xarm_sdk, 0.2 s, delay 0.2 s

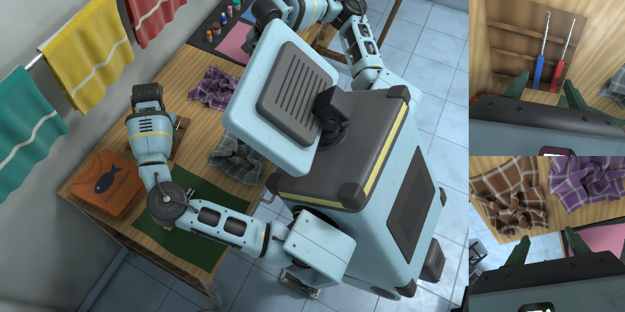R 480 -269 910, -1 0 -100, 100 0 -1, 70. L 633 116 852, 0 -1 -100, -97 -24 0, 70. Base. Camera 113 502 1811, 26 -40 -88, -86 -51 -2
right.set_servo_cartesian([480.1, -269.3, 909.7, -179.6, 0.0, 90.0])
right.set_gripper_position(541)
left.set_servo_cartesian([632.7, 115.7, 852.0, -179.9, -0.6, -76.1])
left.set_gripper_position(541)
base.move(0.0, 0.0, 0.0)

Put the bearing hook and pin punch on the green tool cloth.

left.set_servo_cartesian([634.0, 116.6, 829.0, -179.9, -0.1, -76.0])
base.move(-0.1, 0.0, 0.0)
